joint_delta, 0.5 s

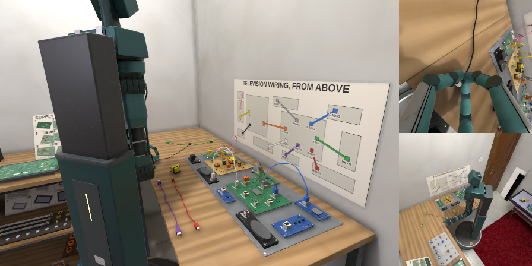R joints -55 -12 130 -28 -84 136, 379 116 831, 57 -51 -64, -34 -86 38, 4, tips 0 -12 151, 5 3 150, -12 7 152. Torso joints 619. Base. Camera -535 -575 1294, 87 39 -28, 40 -92 -5

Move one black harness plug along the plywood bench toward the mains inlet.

R494484491495519517511t500527482i499500500m534480470 B500500500
